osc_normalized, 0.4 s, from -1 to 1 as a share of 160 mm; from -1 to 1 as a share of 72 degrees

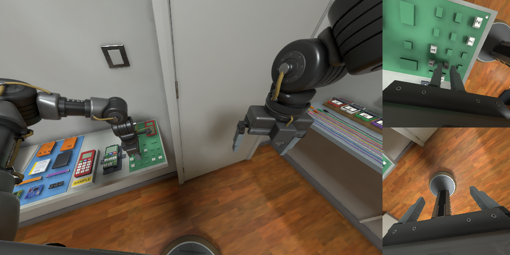R 353 -157 320, 0 0 -100, 0 -100 0, 110. L 493 308 32, 0 0 -100, -91 -41 0, 19. Camera 133 7 595, 72 5 -69, 7 -100 0

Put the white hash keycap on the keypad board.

[0.000, 0.000, 0.000, 0.000, 0.000, 0.000, -1.00, -0.001, 0.004, -0.042, 0.000, 0.000, 0.000, 0.65]
